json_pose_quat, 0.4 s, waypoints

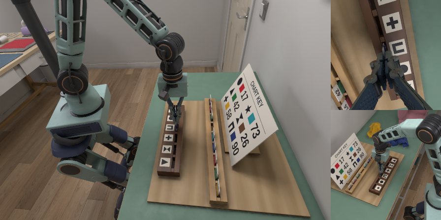R 401 -167 97, 1 -1 -100, -97 26 -1, 0. Camera 333 -673 592, 4 75 -66, 99 -14 -9
{"arm": {"position": [0.401, -0.167, 0.097], "rotation": [0.000, 0.609, -0.793, 0.005], "gripper": 0.000}}

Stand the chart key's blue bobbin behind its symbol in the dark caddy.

{"arm": {"position": [0.401, -0.167, 0.075], "rotation": [0.000, 0.609, -0.793, 0.006]}}
